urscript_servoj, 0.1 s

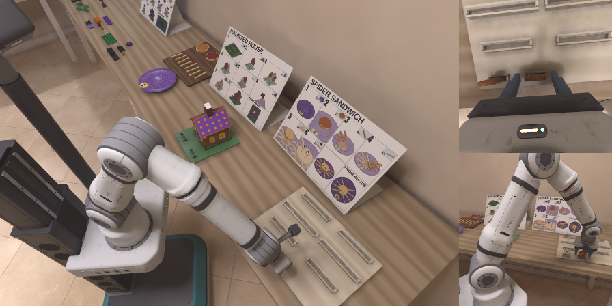R joints 23 25 116 33 31 -82, 553 -142 34, 30 18 -94, 52 -85 0, 64. Torso joints 403. Base. Camera 433 -427 912, -1 62 -78, 100 -5 -5
servoj([0.4031, 0.4380, 2.0322, 0.5838, 0.5350, -1.4350])
rq_move(106)
set_torso([0.403])
set_base([0.000, 0.000, 0.0000])

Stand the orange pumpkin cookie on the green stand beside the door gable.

servoj([0.4029, 0.4375, 2.0308, 0.5819, 0.5365, -1.4327])
rq_move(171)
set_base([0.000, 0.000, -0.0001])
